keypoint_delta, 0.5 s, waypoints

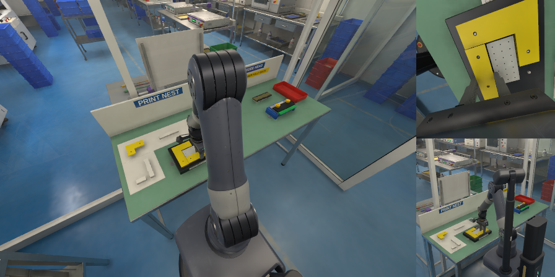R -45 646 450, 1 100 0, -51 0 86, 38. Base. Camera 692, 0 76 65, 100 0 0

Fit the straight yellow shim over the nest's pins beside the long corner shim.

R500504500495501509504500493 B500500500
